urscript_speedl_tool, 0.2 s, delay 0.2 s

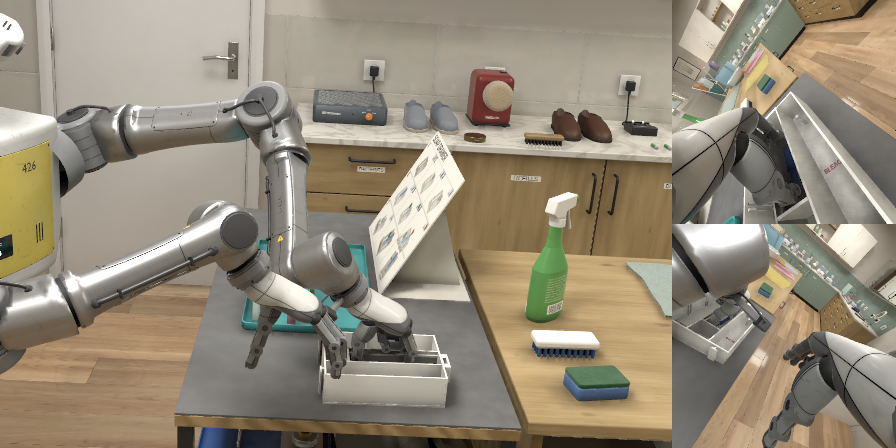R -24 626 1168, 2 100 0, 100 -2 -4, 104, tips 9 -10 133, 25 112 135, 7 113 135, -11 113 131. L 124 725 1355, 1 97 23, -100 2 -5, 38, tips 13 -14 134, 16 -88 135, 6 -47 80, -11 -44 71. Base. Camera 760, 2 33 94, 100 -6 0

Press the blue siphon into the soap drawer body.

speedl(in_tool([0.000, 0.000, 0.000, 0.00, 0.00, 0.00]), a=5) # right
rq_move(0) # right
set_thumb([0.000, 0.000, 0.000]) # right
set_index([0.000, 0.000, 0.000]) # right
set_middle([0.000, 0.000, 0.000]) # right
set_ring([0.000, 0.000, 0.000]) # right
speedl(in_tool([0.003, -0.004, 0.015, -0.06, 0.00, -0.03]), a=5) # left
rq_move(161) # left
set_thumb([0.000, 0.000, 0.000]) # left
set_index([0.000, 0.000, 0.000]) # left
set_middle([0.000, 0.000, 0.000]) # left
set_ring([0.000, 0.000, 0.000]) # left
set_base([0.000, 0.000, 0.00])
